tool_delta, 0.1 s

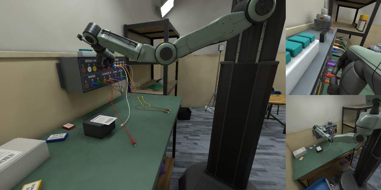R -257 61 832, -34 88 34, 49 -14 86, 0, tips 22 42 129, 24 66 132, 8 54 76, -13 51 67. Base. Camera 1173, -1 28 96, 100 3 0

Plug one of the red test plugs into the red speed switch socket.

R506500503500500500500t505525485i506476482m500500501r500500500 B500500500
